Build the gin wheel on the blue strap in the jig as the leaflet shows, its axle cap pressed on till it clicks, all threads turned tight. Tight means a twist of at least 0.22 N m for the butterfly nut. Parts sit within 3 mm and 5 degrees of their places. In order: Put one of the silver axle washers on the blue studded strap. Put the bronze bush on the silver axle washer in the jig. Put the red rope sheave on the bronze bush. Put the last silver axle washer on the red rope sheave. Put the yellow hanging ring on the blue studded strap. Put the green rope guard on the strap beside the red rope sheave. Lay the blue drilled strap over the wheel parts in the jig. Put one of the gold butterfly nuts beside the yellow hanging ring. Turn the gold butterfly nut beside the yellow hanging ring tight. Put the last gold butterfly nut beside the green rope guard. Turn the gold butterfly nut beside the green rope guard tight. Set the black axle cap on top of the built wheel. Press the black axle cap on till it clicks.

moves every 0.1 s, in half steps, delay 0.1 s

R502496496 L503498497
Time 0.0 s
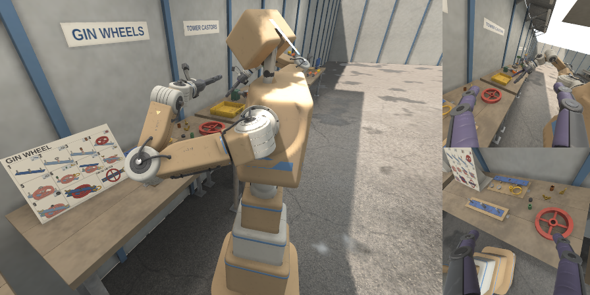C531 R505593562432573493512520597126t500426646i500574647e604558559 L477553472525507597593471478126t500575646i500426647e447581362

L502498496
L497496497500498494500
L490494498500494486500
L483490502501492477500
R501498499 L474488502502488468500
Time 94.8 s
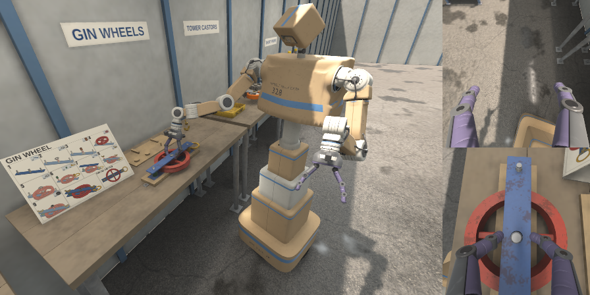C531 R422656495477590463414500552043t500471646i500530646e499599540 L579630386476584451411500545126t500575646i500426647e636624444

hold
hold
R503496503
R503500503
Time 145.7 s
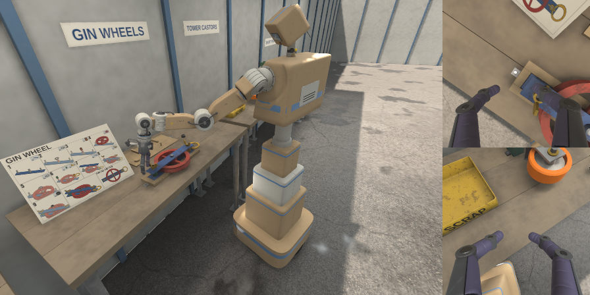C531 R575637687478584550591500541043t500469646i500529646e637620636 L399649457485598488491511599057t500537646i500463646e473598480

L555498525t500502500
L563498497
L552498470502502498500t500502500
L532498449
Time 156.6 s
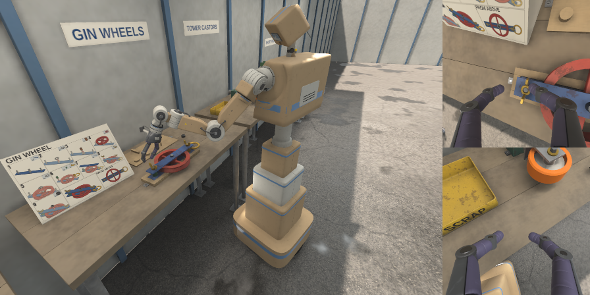C531 R575637688478584550591500541043t500469646i500529646e637620636 L401641466461590481523529593042t500530646i500471647e486614482

L503496527507480511500
L508496549505492507500
L516496583505498507500
L523498610507500507500
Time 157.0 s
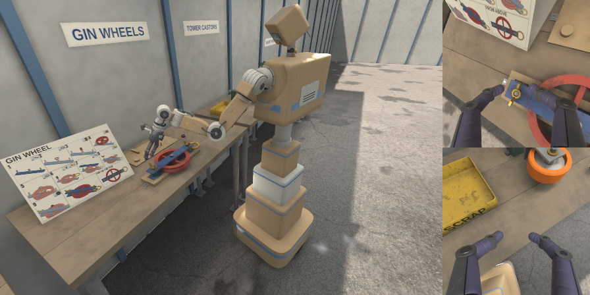C531 R575637688478584550591500541043t500469646i500529646e637620636 L401641473457588479509527596042t500530646i500471647e488615482

L526498624509500507500
L525498628511500505500
L525498630511500505500
L527498632511498507500
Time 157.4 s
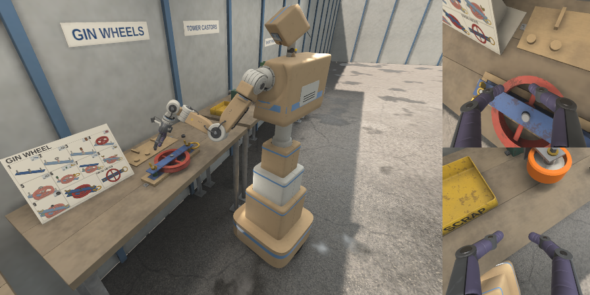C531 R575637688478584550591500541043t500469646i500529646e638620636 L406641498453587485507521598042t500530646i500471647e490618485

L527496630511498507500
L527496630511500507500
L523496628511502507500
L523498628511504507500
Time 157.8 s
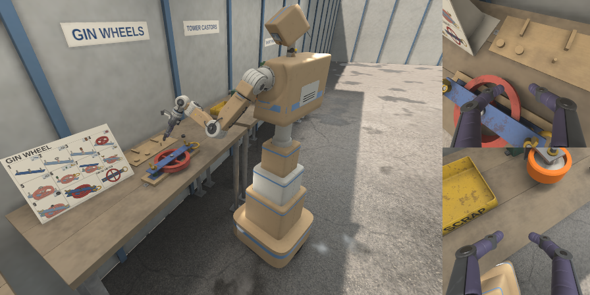C531 R575637688478584550591500541043t500469646i500529646e638620636 L411642525449585490505515599042t500530646i500471647e488617490

L525498632511504507500
L525498628511504507500
L527496630511504507500
L525496626511504507500
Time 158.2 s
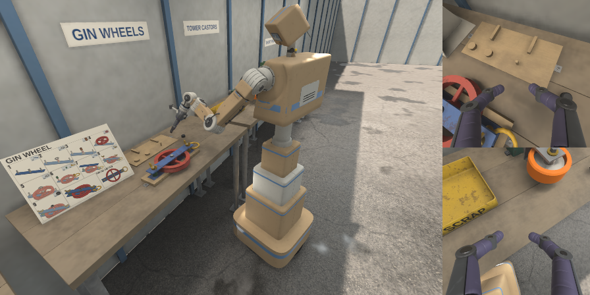C531 R575637688478584550591500541043t500469646i500529646e638620636 L415642552444583497506508599042t500530646i500471647e485615501

L524500618511504507500
L523506610511504505500
L518528585507504505500
L515552562506504503500e529506546
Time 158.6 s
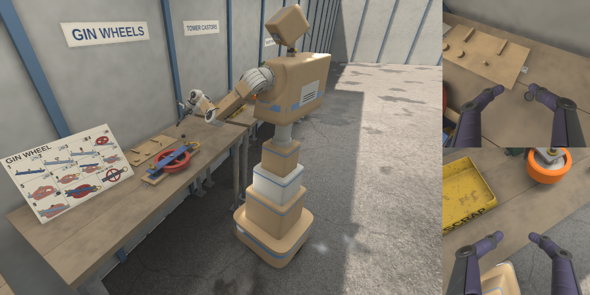C531 R575637688478584549591500541043t500469646i500529646e638620636 L420643577441580503508502600042t500530646i500471647e485611516

L508564531504502502500
L505564509
L500540496
L500518496
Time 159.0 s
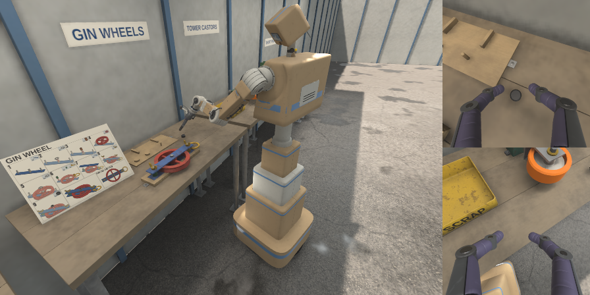C531 R575637688478584549591500541043t500469646i500529646e638620636 L421656583439579505509501600042t500530646i500471647e491613523

hold
hold
L502496496
hold
L505502495
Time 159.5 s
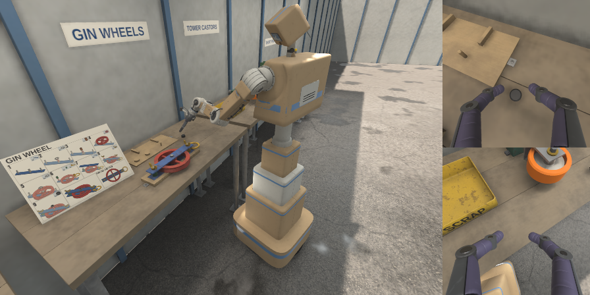C531 R575637688478584549591500541043t500469646i500529646e638620636 L421657583439579505509500600042t500530646i500471647e492614523

L511512493
L513524491
L509536493
L504544496
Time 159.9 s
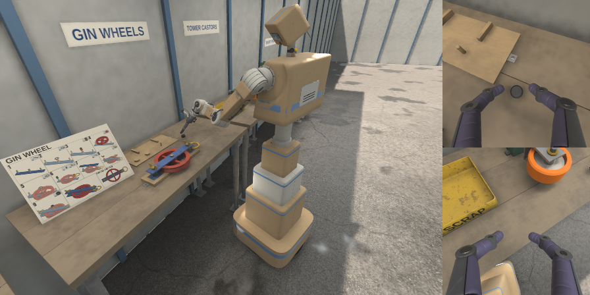C531 R575637688478584549591500541043t500469646i500529646e638620636 L423661582439579505509500600042t500530646i500471647e493615522

L502544498
L502532498
L502514498
L502502498
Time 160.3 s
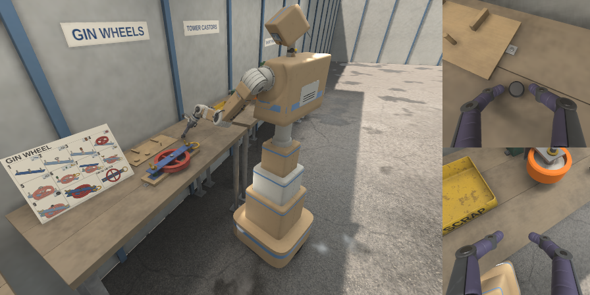C531 R575637688478584549591500541043t500469646i500529646e638620636 L423669582440579505509500600042t500530646i500471647e495616523

hold
Lt500496500i500505500
hold
Lt500496500i500505500
Lt500496500i500505500
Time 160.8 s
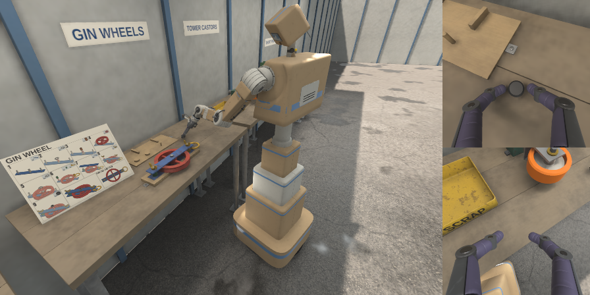C531 R575637688478584549591500541043t500469646i500529646e638620636 L423669582439579505509500600035t500526646i500475647e496617524

Lt500496500i500505500
Lt500496500i500505500
Lt500496500i500505500
Lt500498500i500503499
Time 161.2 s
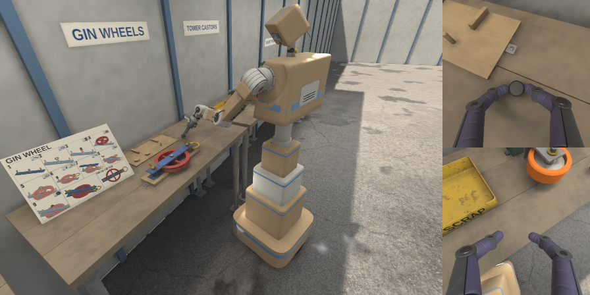C531 R575637688478584549591500541043t500469646i500529646e638620636 L423669582439579505509500600026t500522646i500479647e496617524

Lt500493497i500512495
Lt500487495i500521491
Lt500484494i500523490
Lt500484494i500523491
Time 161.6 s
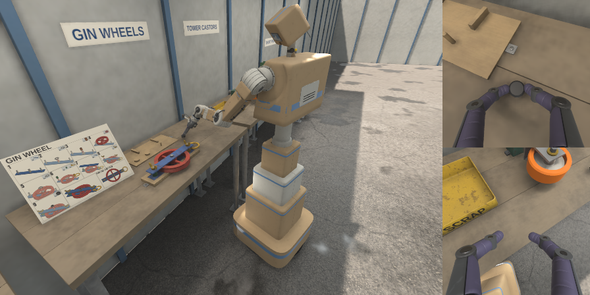C531 R575637688478584549591500541043t500469646i500529646e638620636 L423669582439579505509500600023t500521645i500482646e496617524

hold
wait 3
L498498496
hold
hold
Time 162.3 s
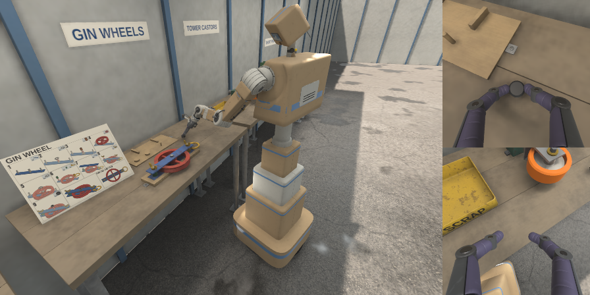C531 R575637688478584549591500541043t500469646i500529646e638620636 L423669582439579505509500600023t500521645i500482646e496617524

hold
L502474498
L502446498
L500414498
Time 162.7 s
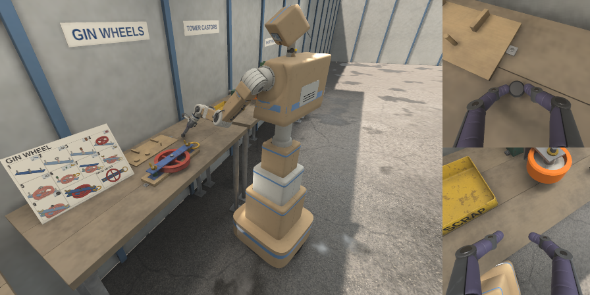C531 R575637688478584549591500541043t500469646i500529646e638620636 L423666582439579506509500600023t500521645i500482646e495617523

L499398494
L498398486
L498412470
L495440443500502500500
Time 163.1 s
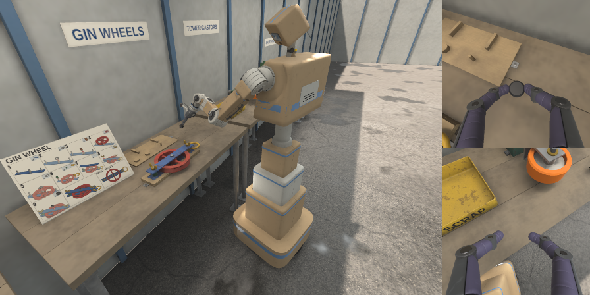C531 R575637688478584549591500541043t500469646i500529646e638620636 L423647580439579506509500600023t500521645i500482646e489613520

L494466417500504500500
L490486394500504500500
L490494382498504500500
L489496376498506500500
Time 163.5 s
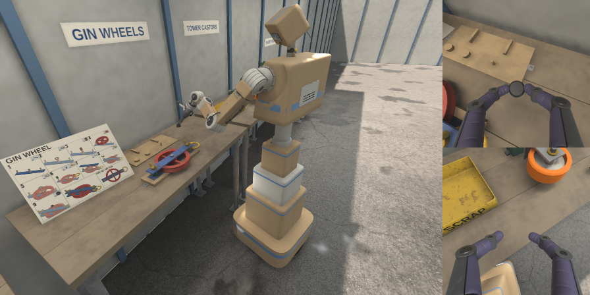C531 R575637688478584549591500541043t500469646i500529646e638620636 L421641563440579508512499599023t500521645i500482646e487616507

L489498376498506500500
L489498374
L489498376500502500500
L489498376e562532503
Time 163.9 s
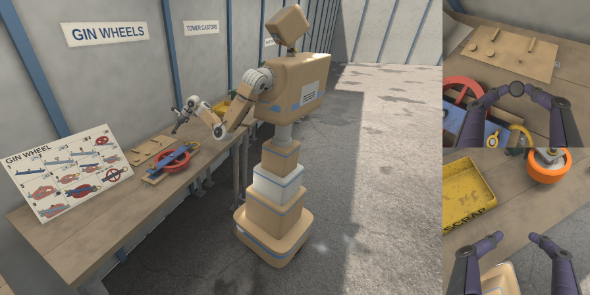C531 R575637688478584549591500541043t500469646i500529646e638620636 L418641537440580510516500599023t500521645i500482646e496623494

L491500376e554526522
L491500376498500502500
L490500382
L492504398
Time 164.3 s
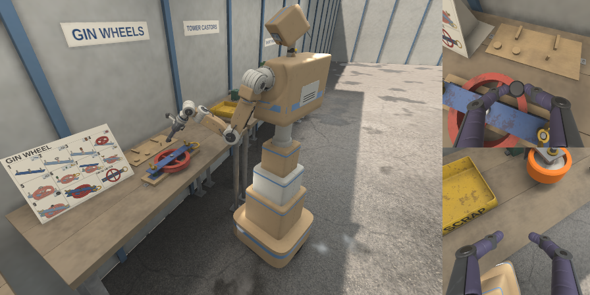C531 R575637688478584549591500541043t500469646i500529646e637620636 L416641512440579511517499598023t500521645i500482646e508629499

L494512419
L496528445
L499538472
L501528490
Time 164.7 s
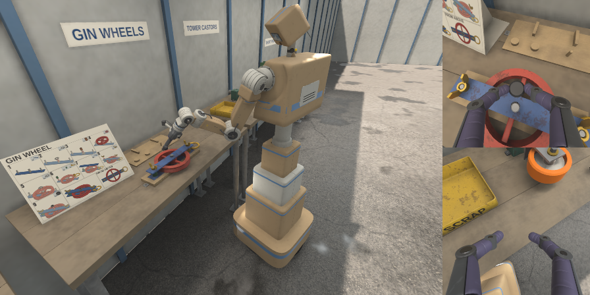C531 R575637688478584550591500541043t500469646i500529646e637620636 L415645497440579511517500598023t500521645i500482646e507628508

hold
hold
hold
hold
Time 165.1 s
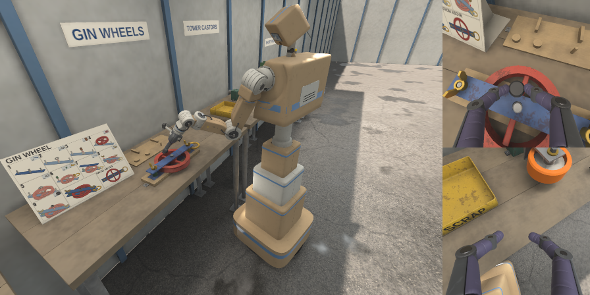C531 R575637688478584549591500541043t500469646i500529646e638620636 L415648496440579510517500599023t500521645i500482646e508628510

hold
L502498500
hold
L502498500
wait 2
L519500496
L535502494
L541504493
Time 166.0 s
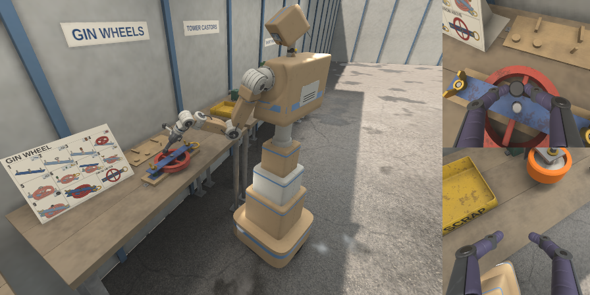C531 R575637688478584549591500541043t500469646i500529646e638620636 L416648496440579510517500599023t500521645i500482646e509628510

L533506492
L521506494
L512506497
L506508499
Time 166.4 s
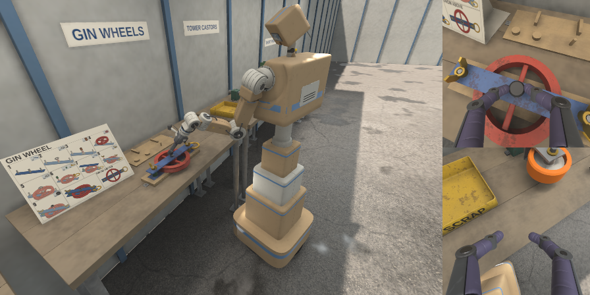C531 R575637688478584549591500541043t500469646i500529646e638620636 L422650495440579510517500599023t500521645i500482646e514629513

L502510498
L500510498500500498500
L502508498
hold
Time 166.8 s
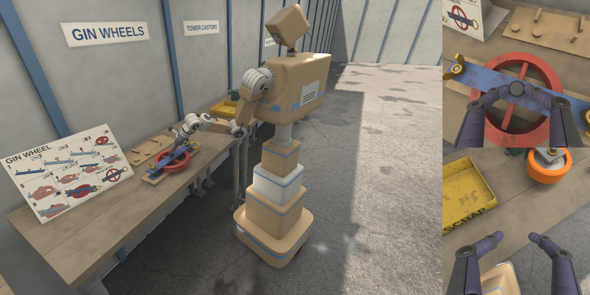C531 R575637688478584549591500541043t500469646i500529646e637620636 L423652495440580510517500599023t500521645i500482646e515629514

hold
hold
L500502498
L500504498
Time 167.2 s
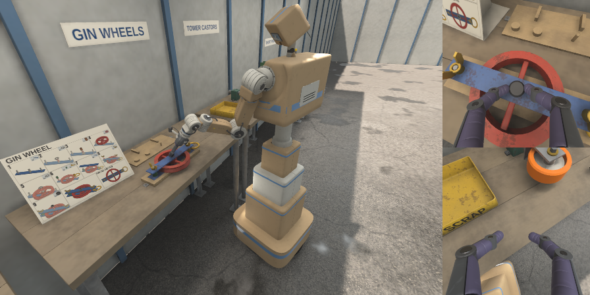C531 R575637688478584549591500541043t500469646i500529646e637620636 L423652495441580510517500599023t500521645i500482646e515629514

L502504498
L502502500t500488496i500517494
Lt500496499i500506499
Lt500501500i500499500
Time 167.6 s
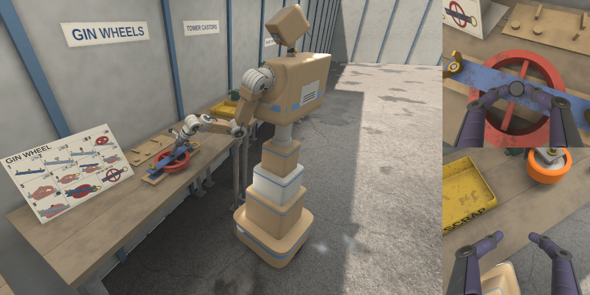C531 R575637688478584549591500541043t500469646i500529646e637620636 L423654495441580510517500599023t500521645i500481646e515629515

L502498498t500503500i500497500
Lt500504500i500497499
hold
Lt500501500i500497500
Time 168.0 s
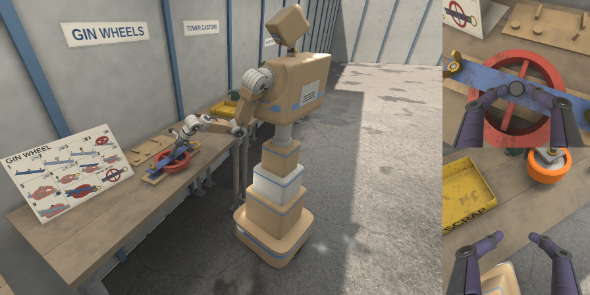C531 R575637688478584549591500541043t500469646i500529646e637620636 L423654495441580510517500599029t500524646i500478647e515629515

Lt500501500
hold
L500488498
L502478498i500499500
L504476498
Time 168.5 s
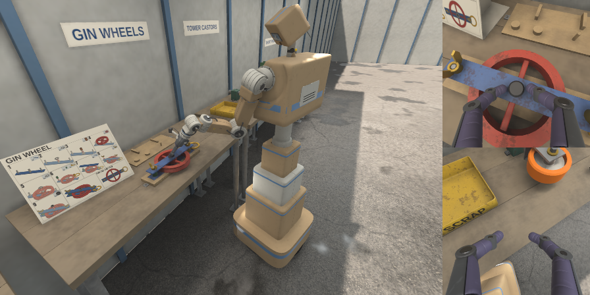C531 R575637688478584549591500541043t500469646i500529646e637620636 L423653495441580510517500599033t500526646i500476646e515629515

L506480501
L504488500
hold
hold
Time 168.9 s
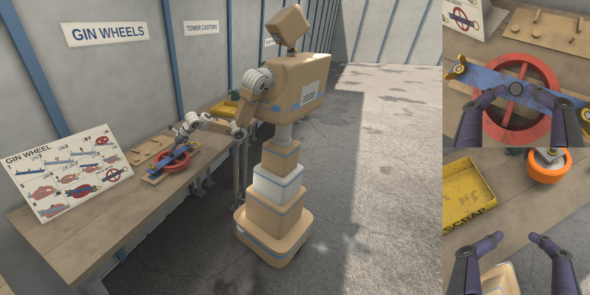C531 R575637688478584549591500541043t500469646i500529646e637620636 L423650495441580510517500599034t500526646i500475646e515630512

Lt500496500i500505500
hold
Lt500496500
Lt500496500i500505500
Lt500496500i500505500
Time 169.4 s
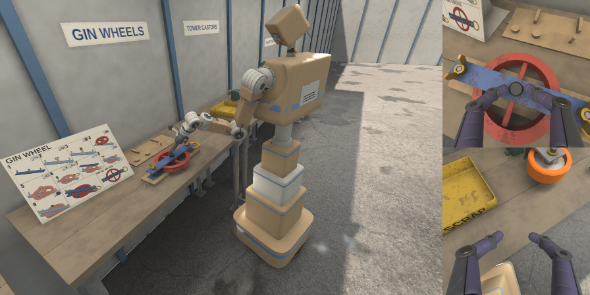C531 R575637688478584549591500541043t500469646i500529646e637620636 L423650495441580510517500599026t500522646i500479646e515629512

Lt500496500i500505500
Lt500496500i500505500
Lt500496500i500505500
Lt500496500i500505500
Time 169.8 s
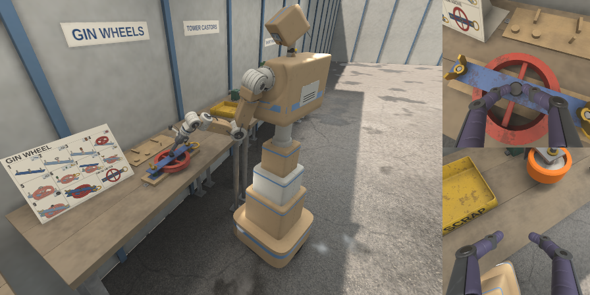C531 R575637688478584549591500541043t500469646i500529646e637620636 L423650495441580510517500599015t500517646i500485647e515629512

Lt500496500i500505500
Lt500496500i500505500
Lt500496500i500505500
Lt500496501i500505500
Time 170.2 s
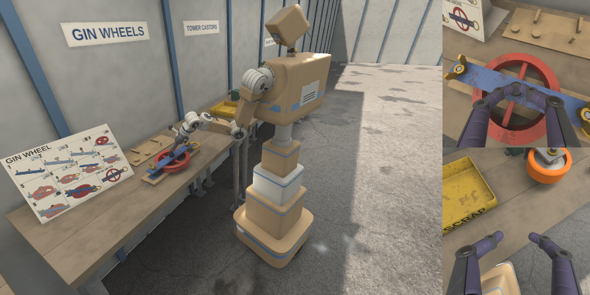C531 R575637688478584549591500541043t500469646i500529646e637620636 L423650495441580510517500599005t500512646i500490647e515629512

Lt500496501i500504500
Lt500495500
Lt500496498i500507497
Lt500496498i500508497
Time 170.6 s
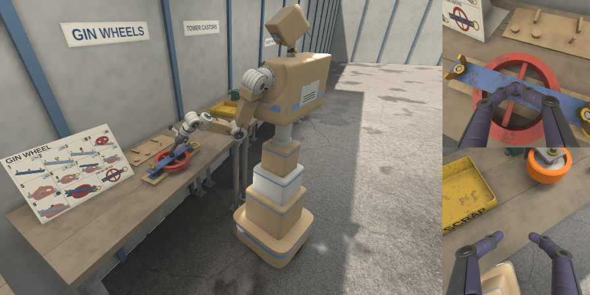C531 R575637688478584549591500541043t500469646i500529646e637620636 L423650495441580510517500599000t500507647i500493647e515629512

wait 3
Li500506497
L502496496
Lt500497498
hold
L500498498i500505498
hold
hold
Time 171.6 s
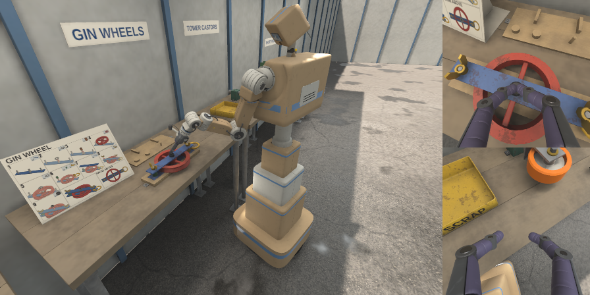C531 R575637688478584549591500541043t500469646i500529646e637620636 L423649495441580510517500599000t500508646i500495647e515629512

L502502498
L502506498
L502508500t500497499
L502512500t500492496i500513494
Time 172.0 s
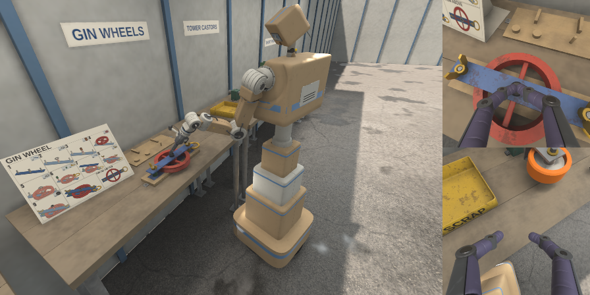C531 R575637688478584549591500541043t500469646i500529646e637620636 L423650495440580510517500599000t500508646i500495647e515629512

L502516500t500486493i500521488
L502520500t500484492i500523487
L500522500
L500524498
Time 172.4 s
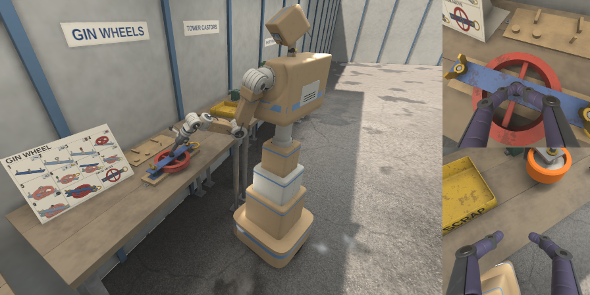C531 R575637688478584549591500541043t500469646i500529646e637620636 L423650495440579510517500599000t500507645i500496646e515629514

Lt500484492i500523487
hold
hold
L500502498
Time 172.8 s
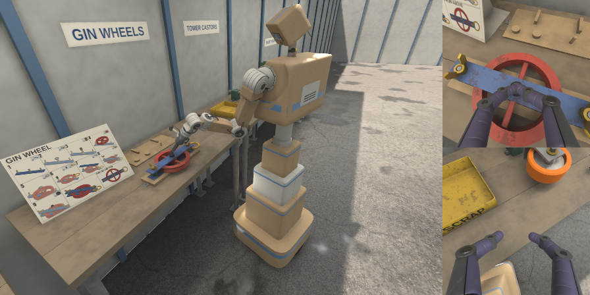C531 R575637688478584549591500541043t500469646i500529646e637620636 L423650495439579510517500599000t500507645i500496646e515628515

L500480500t500484493i500522488
L502454514498502498500t500497498i500508495
L512436532500506500500t500523502i500479502
L521444557500510498500t500534502i500459501
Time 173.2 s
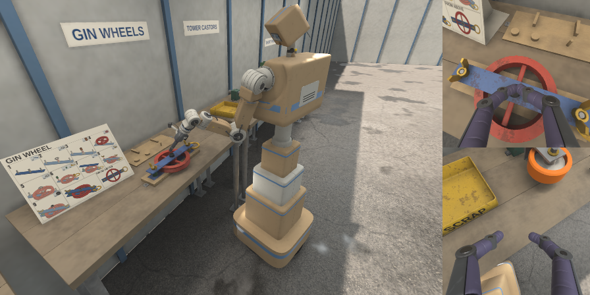C531 R575637688478584549591500541043t500469646i500529646e637620636 L423645497441580510517501598000t500508645i500495646e515630508

L525458577500512498500t500536501i500458501
L529466596498514498500t500523499
L532468606500514496500
L533468611500516496500
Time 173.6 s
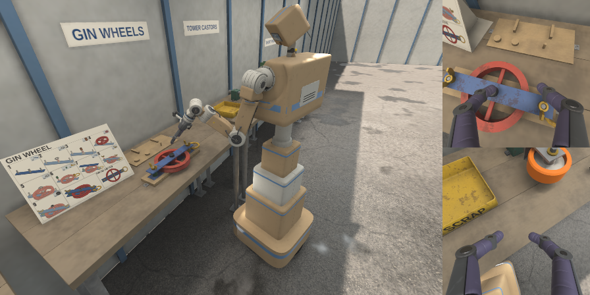C531 R575637688478584549591500541043t500469646i500529646e637620636 L429637513443581514525502597075t500547647i500455647e515631497

L533468611500516496500
L533468611502516496500
L533466613502516496500
L531466608500514496500
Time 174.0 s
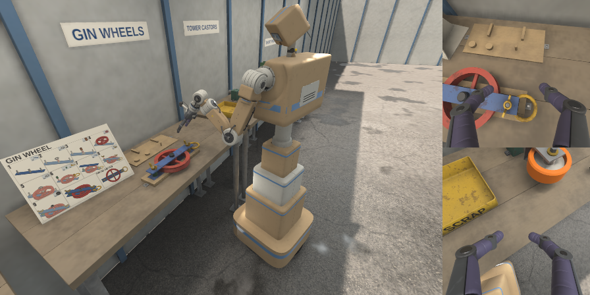C531 R575637688478584550591500541043t500469646i500529646e637620636 L435632536447582519535501594080t500549646i500452646e508629495

L530468604500514496500
L524474583502512496500
L519478561502510498500
L510486531
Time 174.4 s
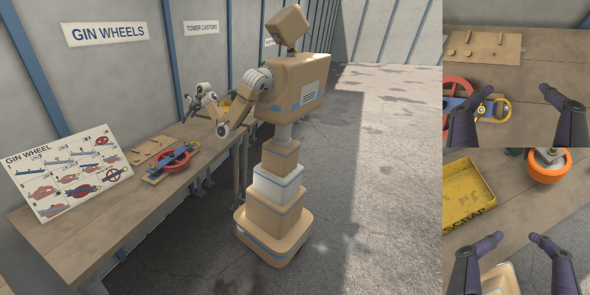C531 R575637688478584549591500541043t500469646i500529646e638620636 L441626556450584523542501591080t500549646i500452646e500625503

hold
hold
hold
hold
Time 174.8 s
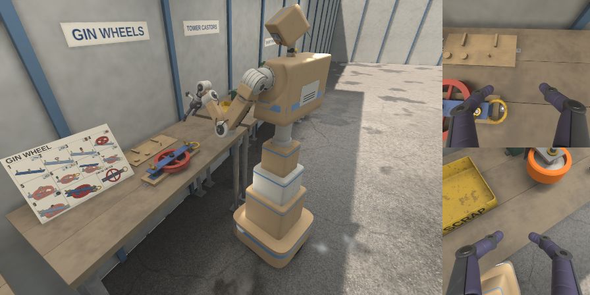C531 R575637688478584549591500541043t500469646i500529646e638620636 L441625558451584524544500590080t500549646i500452646e499624506

hold
hold
hold
hold
